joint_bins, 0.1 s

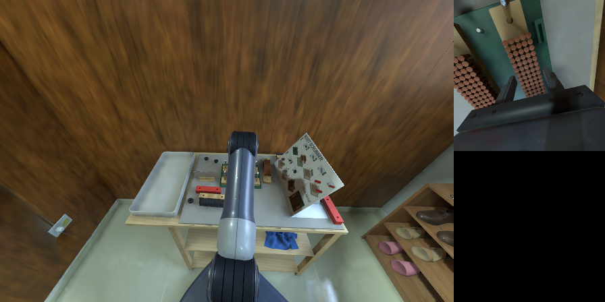R joints 54 65 53 1 51 86, 441 -519 860, 12 -15 -98, 63 -75 19, 58. Torso joints 527. Base. Camera 0 88 1566, 54 -58 -61, -73 -68 0

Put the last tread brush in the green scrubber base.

128 123 132 127 127 123 135 128 128 128 128
